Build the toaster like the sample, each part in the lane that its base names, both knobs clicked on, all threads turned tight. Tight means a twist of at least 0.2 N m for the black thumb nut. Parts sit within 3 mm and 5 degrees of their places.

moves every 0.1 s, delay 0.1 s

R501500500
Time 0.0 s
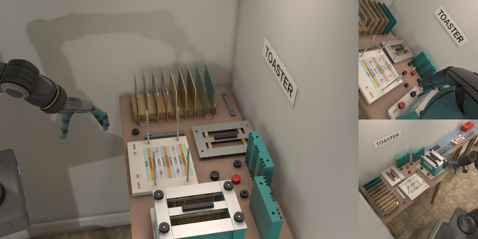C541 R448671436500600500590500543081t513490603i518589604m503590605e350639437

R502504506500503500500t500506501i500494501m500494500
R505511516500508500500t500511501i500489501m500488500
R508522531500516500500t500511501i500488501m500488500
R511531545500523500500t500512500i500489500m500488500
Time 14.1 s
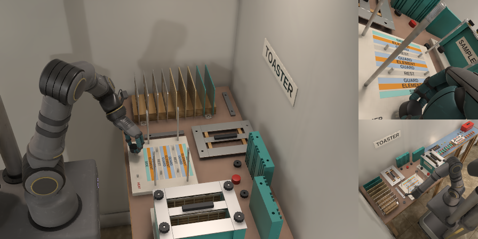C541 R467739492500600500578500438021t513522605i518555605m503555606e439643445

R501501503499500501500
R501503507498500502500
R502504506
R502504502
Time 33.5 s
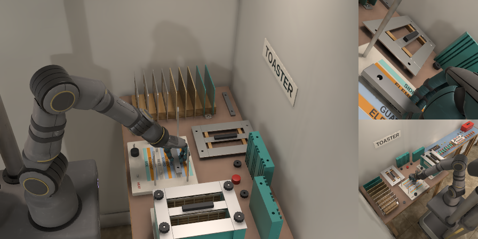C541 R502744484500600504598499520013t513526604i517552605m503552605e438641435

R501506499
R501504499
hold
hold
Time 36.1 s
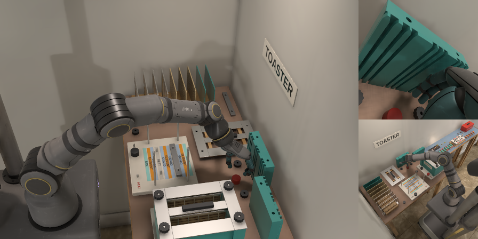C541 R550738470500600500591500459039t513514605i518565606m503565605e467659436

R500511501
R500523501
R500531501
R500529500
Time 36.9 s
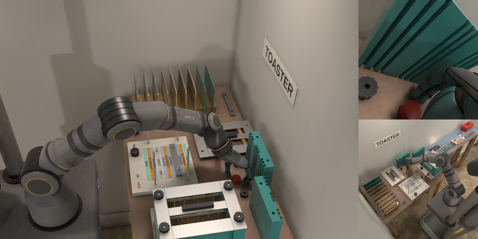C541 R550749471500600500591500459039t513514605i518565606m503565605e470663438

hold
R500501499t500506500i500494500m500495500
R500502499
Ri500494500m500495500
Rt500505500i500493500m500495500
Rt500505500i500494500m500495500
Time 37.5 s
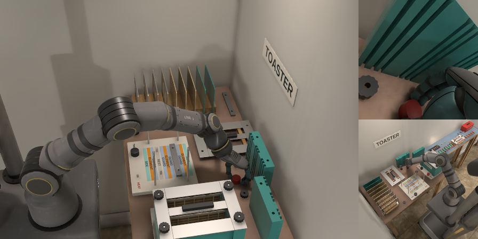C541 R550750471500600500591500459028t513519605i518559606m503560605e470663438

Rt500505500i500493500m500495500
Rt500500499i500498499m500495500
Rt500505498i500495498m500499499
Rt501514496i499491497m500498498
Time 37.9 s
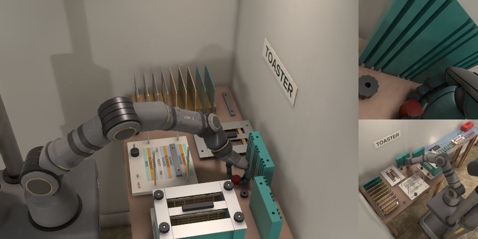C541 R550750471500600500591500459024t513519605i518555606m503555606e470663438

R500499500t502521494i499488496m500497498
R500498500t502521494i499487496m500495498
R500494500
R500483499
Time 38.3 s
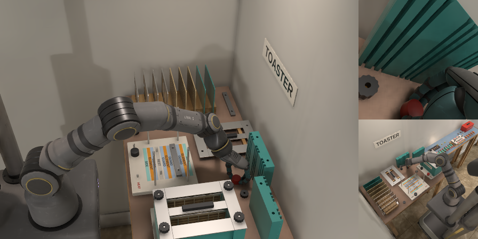C541 R550749471500600500591500459020t513523604i518554605m503556605e470663438

R500469499t501513497i500490497m501496499e491489493
R500450499e486484491
R500435499e482481491
R498425499501501500500e479479493
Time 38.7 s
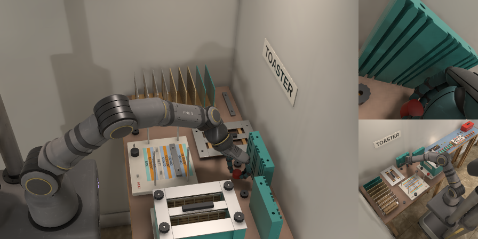C541 R550738471500600500591500459021t512522604i518554605m504556605e466659436

R494423499500502500500e477478496
R479428499500505500500e471475498
R463438499500508500500t503516496i499490497
R444456500500512501500t503518495i499488497m500495499
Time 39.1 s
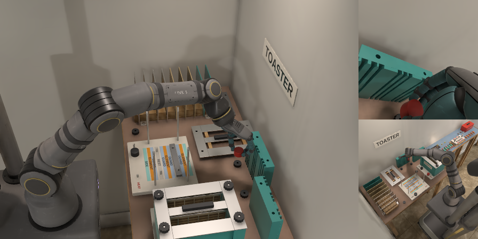C541 R546713471501600500590499456021t512522604i518554605m504556605e456650434

R431473500500515501500t503520494i499487496m500494498
R424487500500517501500t503519494
R421493499500518501500
R420496499500518501500
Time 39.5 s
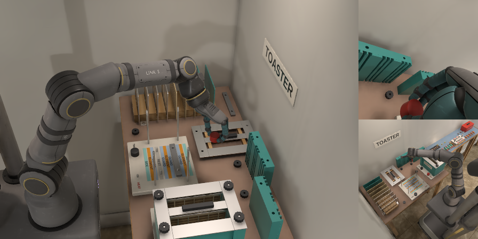C541 R523703470501600501581500442020t513522604i519554606m504556605e437641435

R420497498500519501500
R420498499500519501500
R421500499500518501500
R425511499500517501500
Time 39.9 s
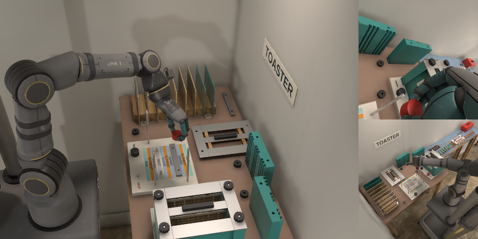C541 R496702469501600501567500426020t513522604i519554606m504556605e415638437

R432525499500516501500e455507504
R449546499500513501500
R468563499
R485573498500504501500
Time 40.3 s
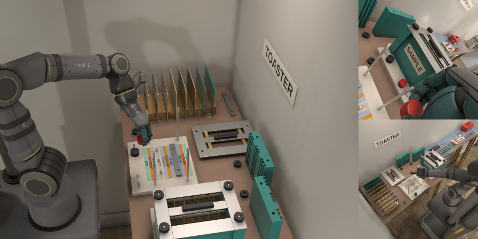C541 R475712468501600501554500416020t513522604i519554606m504556605e404640438

R495573498500502501500
R499561499
R500546500
R500526501
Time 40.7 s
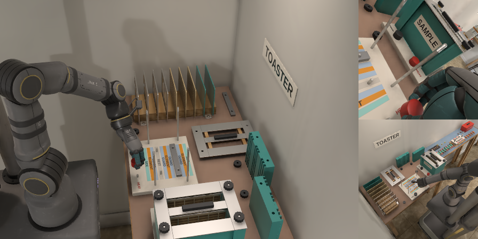C541 R472735468501600500552500414020t513522604i519554606m504556605e425639438

R501512500t503516495i498489496m500495498
R501503500t503513497i498491497m500496499
Rt503513496
hold
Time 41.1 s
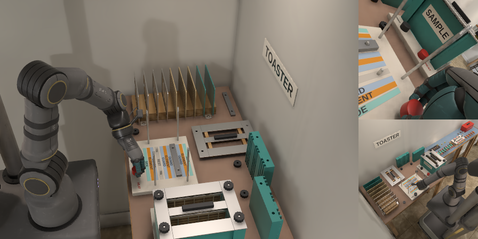C541 R472740468501600500552500415021t514522605i517555605m503556605e430639438

Rt501514496i500490497
R501500500
R502502502502500500500
R502504503
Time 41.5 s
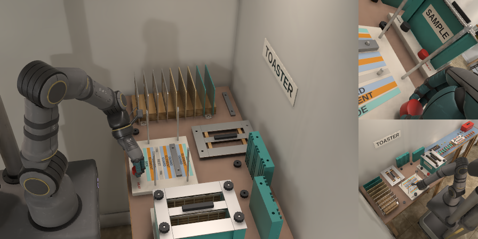C541 R472740468501600500552500415021t514522604i518554606m503556605e430639438

R502504501502499500500
R501504499
R501503497
R501503497
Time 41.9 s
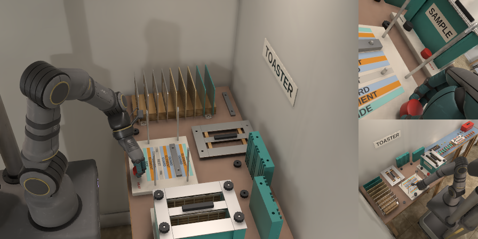C541 R473741469501600502553502415021t514522604i518554606m503556605e431640438

hold
R501502498
R500501499t500513496
R499503499
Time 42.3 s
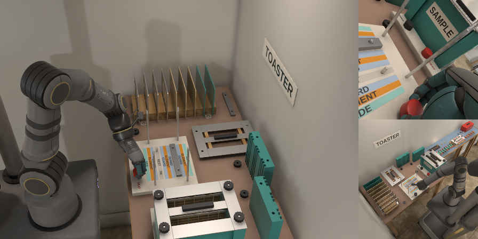C541 R473742468501600503553502415021t514522604i518554606m503556605e432640438

R500504500
R501506500
R501507500
R501506499
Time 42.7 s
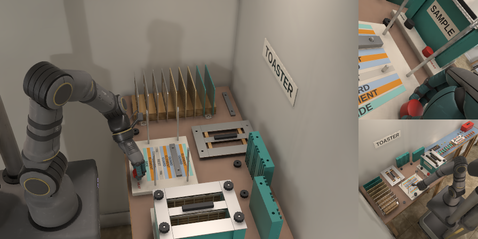C541 R473743468501600502553502415021t513522604i518554605m503556605e434640438

R500504499
hold
hold
Rt501515496i499490497m500496498
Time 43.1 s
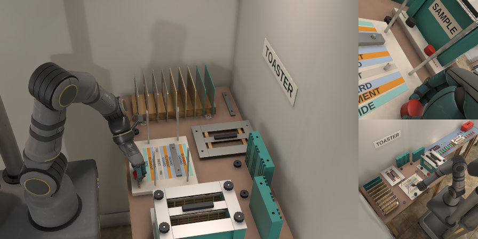C541 R473745468501600502553502415020t513522604i518554605m503555604e436641438

Rt502517495i499488496m500495497
Rt501514496i499491497m500496498
Rt500505499i500497499m500499500
R501499499t500499500i500501500m500501501
R501498499t500498500i500501500m500501501
R501497499t500498500i500502500m500502500
R501493500t500498500i500502500m500503500
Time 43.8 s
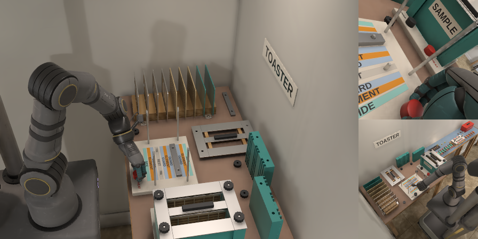C541 R473744468501600502553502415024t513520604i518556605m503557605e435641438

R500489500t500496500i500506500m500505500
R500485500499500501500
R499485500498500501500t500498500
R499489500
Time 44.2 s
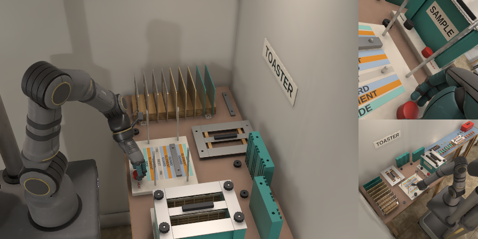C541 R473741468500600502553502415033t513516604i518561605m503562605e430639438

R500494500498500501500
hold
hold
hold
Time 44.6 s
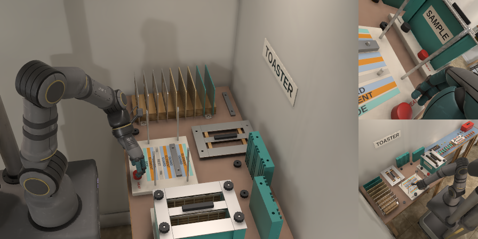C541 R472739468499600500553500415033t512516604i518562605m503562605e429639438

hold
Rt500506500i500494500m500494500
R500501499t500512500i500488500m500488500
Rt500512500i500487500m500488500
R501502499t500510500i500494499m500494499
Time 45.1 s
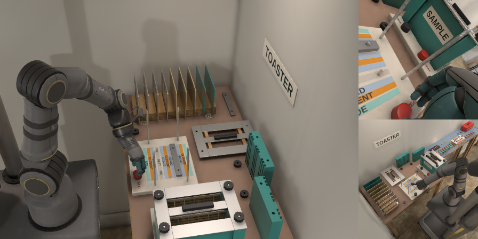C541 R472739468499600500553500415019t512523604i518555606m503555606e429639438

R501502500t500503500i500495499m500496499
R501502500t500501500i500499500m500499500
R500502500t501502499i500496500m500498500
R500503499t500501500i500499500
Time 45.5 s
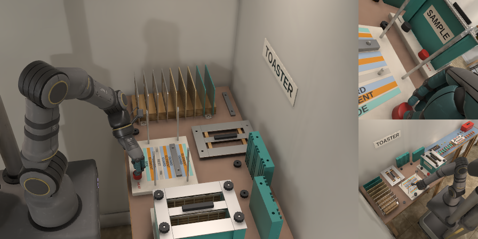C541 R472740468499600500553500415008t513529604i518549605m503549605e431640438

R501504499t500505499i500497499
R501506499t501511496i499494497m500496498
R501507500t500501500i499500500m501500500
R500509500t500504499i500497500m500498500
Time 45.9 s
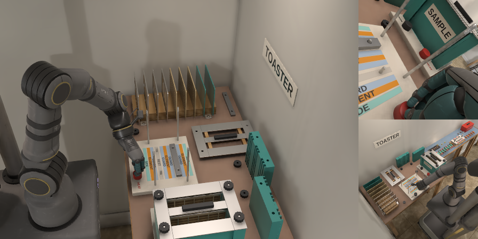C541 R472741468499600500553500415000t513535602i517545604m503547604e433640438

R500509500t501507497i500495498m500498499
R500510499t501509496i500494497m500497499
R500510500t501508497i500496498
Rt501505498m500499500
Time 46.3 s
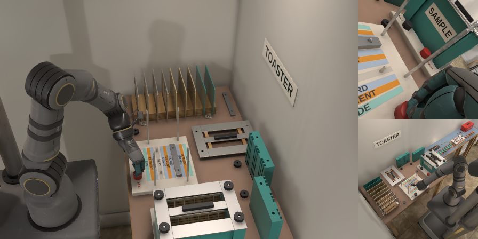C541 R473742468500600500552500415000t513537602i518544603m503544603e434640438

Rt501507498
Rt501506498
hold
Rt501505498
R500510500t501504499i499497500
R500511500m500501501
R500512500
Rt501503499
Rt501502500i500499500
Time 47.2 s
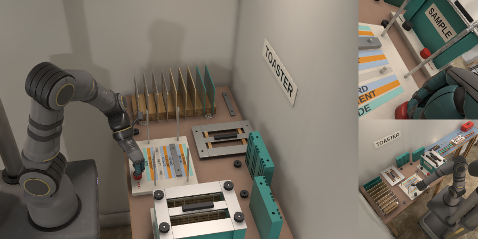C541 R473742468501600500552499415000t512537602i517543604m503544604e434640438

Rt501501500m500502501
Rt501500501i500500501
Rt501499501
R500510500i500501501m500502501
R500499500t501494501i501506501m500506501
R500484500t500484502i501515502m500515502
R500461499500500501500t500478502i501521502m500519502
R501439499t500482502i500517501m500515501
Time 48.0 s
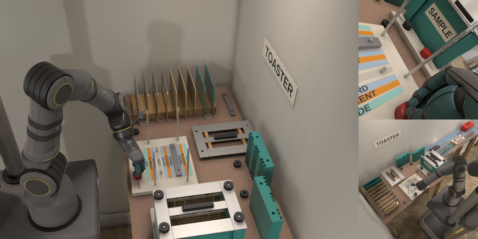C541 R473739468499600500552500415013t513528604i518552605m503554605e426639438

R504428500500499500500t500489500
R511427501499496500500
R528436502498489499500
R545449501496483497500t500499500
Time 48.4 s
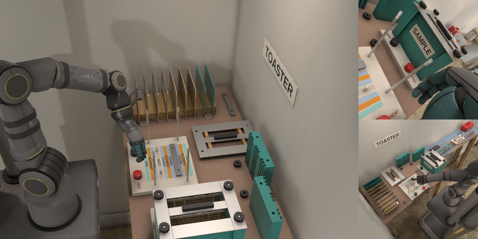C541 R475716469500600500554500416039t513514604i518565606m503565606e405640439

R562468501494477496500
R572484501494473494500
R577495502494471494500
R579500502495470493500
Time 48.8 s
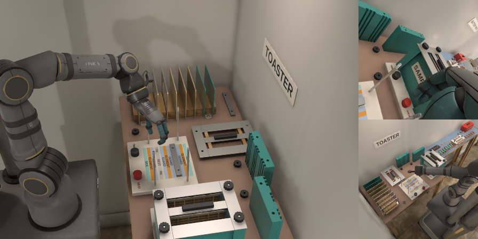C541 R495705470505600495574492433040t512513604i518565606m503565606e416638438

R579502502496470492500
R578502501496470491500
R577502501497470491500
R577502501498470491500
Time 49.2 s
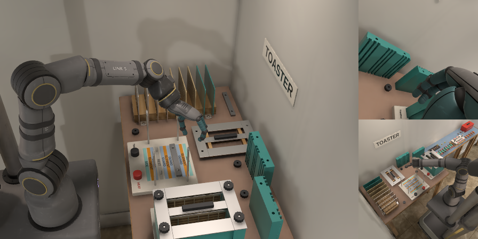C541 R521705472516598493591483463040t512513604i518565606m503565606e432640435

R578503502499469491500
R578503502499469491500e551520480
R576504501500470491500e552526478
R570507500501473491500e551531477
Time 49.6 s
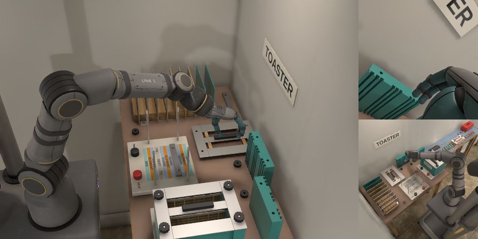C541 R547705474526596498596474497040t512513604i518565606m503565606e449646430

R553514499501480493500e540527484
R533520499501487495500
R515518501
hold
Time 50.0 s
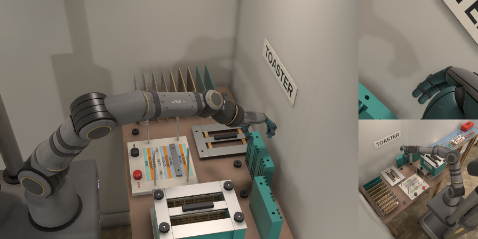C541 R564709474533594506593467518040t512513604i518565606m503565606e460653426

hold
hold
hold
R501510500
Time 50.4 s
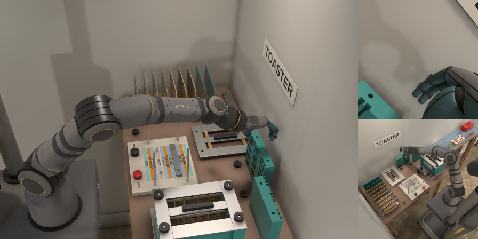C541 R565711475533594507592466519040t512513604i518565606m503565606e460653426

R502519500501500500500
R503527501
R502527501
R501526500
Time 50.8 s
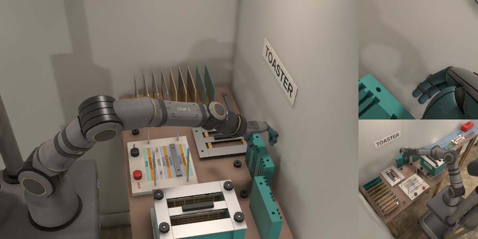C541 R565718475533594507592466518040t512513604i518565606m503565606e462655428

R500522499
R500515499
hold
hold
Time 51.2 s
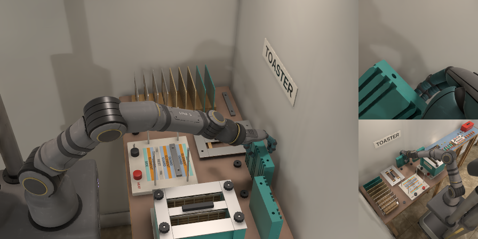C541 R565724475533594507592466518040t512513604i518565606m503565606e464656429

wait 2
R500500500t500505500i500494500m500494500
R500501500
Rt500505500i500494500m500494500
R500501499t500505500i500494500m500494500
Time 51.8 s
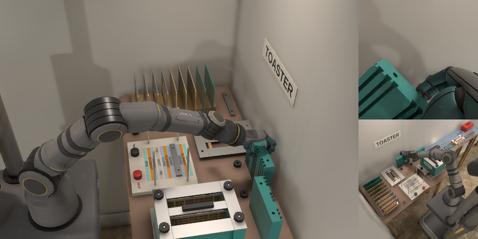C541 R565725475533594507592466518031t512517605i518561606m503560606e464657429

Rt500499500i500494500m500496500
Rt500503499i500497499m500498499
Rt501512498i500493498m500496498
Rt502522494i499489496m500494497
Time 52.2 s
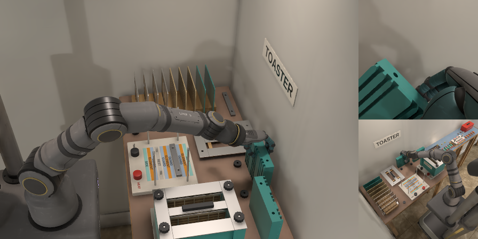C541 R565725475533594507592466518029t512516604i518558606m503558606e464657429

Rt502523494i499487496
Rt502523493i499486495m500492497
R501498500t502522494
R500495500
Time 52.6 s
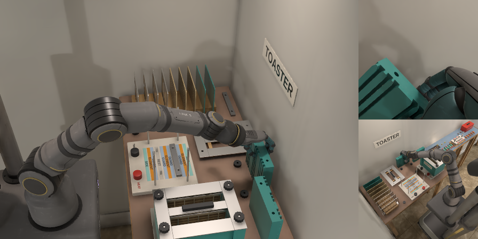C541 R565725475533594507592466518026t513519604i517557605m503558605e464657429

R499483500500499500500i500486496
R495470502500497499500
R481458508500488499500
R465454515500479500500e474484470
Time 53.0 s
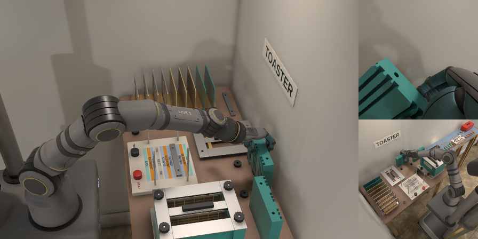C541 R565719475533594508592466520026t512519604i517557605m503557605e461653428

R451456521500470500500e475492450
R443459525500465500500
R439460528501462500500
R437458529501460500500
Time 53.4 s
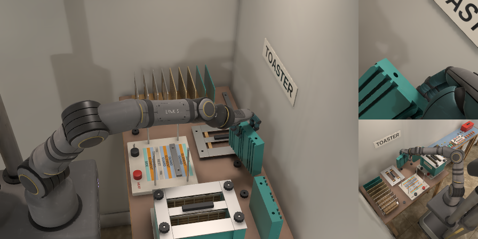C541 R548706482528594517580467549026t512518604i517557605m503557605e454653410

R437457528501460499500
R437458527501460499500
R437460527501460499500
R437462528501460500500e525537489
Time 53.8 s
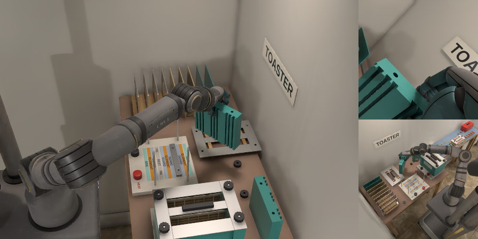C541 R526693492519594528550466579026t513518604i517557605m503557605e458665395

R437463528501460501500
R438464528501460501500
R439468528500461501500
R443476527500463500500
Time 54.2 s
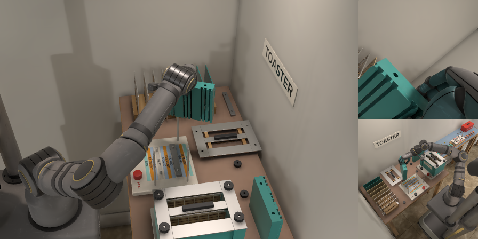C541 R505680501504594534510466593026t513518604i517556605m503557605e466673398

R458494520500473501500
R475510512501484501500
R489514504
hold
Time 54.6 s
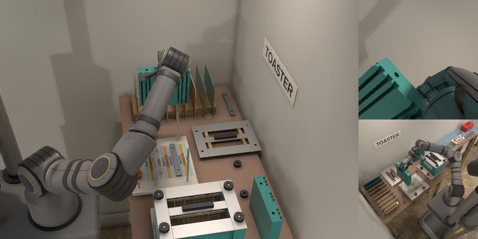C541 R491679507494594534482465592026t513518604i517557605m503557605e471677402

R499502499500499500500
hold
hold
hold
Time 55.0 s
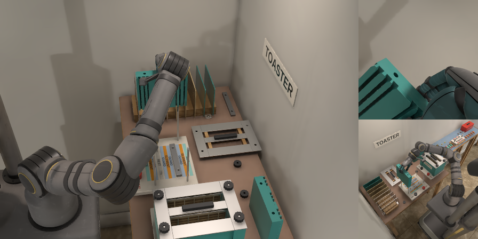C541 R490681507493594534481465592026t513518604i517557605m503557605e471677402

R500500501495499500500
R500500503491499500500
R500500503491499500500
hold
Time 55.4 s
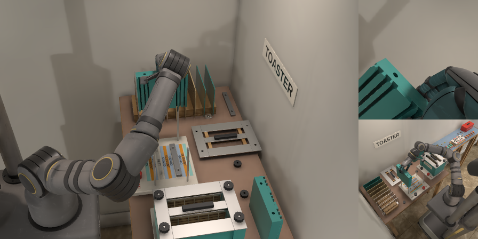C541 R490681507493596528480471594026t513518604i517557605m503557605e471674405

Rt501523493m501494498
hold
hold
R500501500
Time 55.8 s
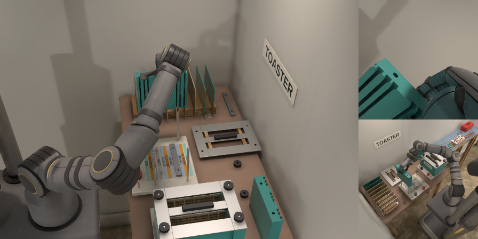C541 R490681507493596525480474594026t512519604i517556605m504557605e471674406

R500504500
R500505500500499500500
R500505499
R500504499
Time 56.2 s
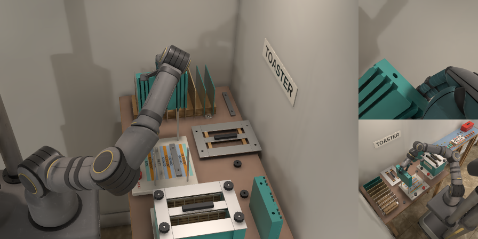C541 R490683508493596525480474594026t512519604i518556605m504557605e472674406

R500503499
R500503499
R500504499
hold
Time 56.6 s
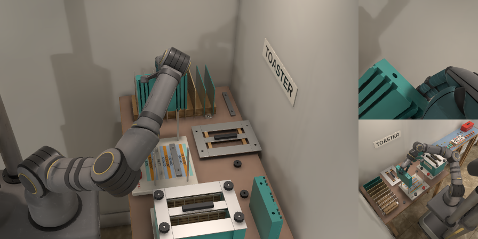C541 R490684508493596525479474594026t512519604i518557605m504557605e472675405

hold
R502502500
hold
hold
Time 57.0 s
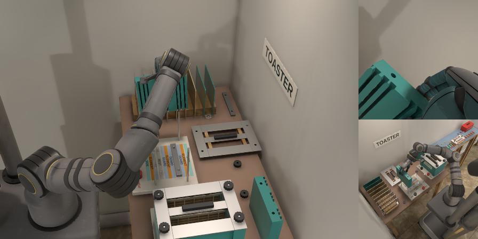C541 R489684507493596525479474594026t512519604i518557605m504557605e472675405

hold
hold
R501495500
R501490500
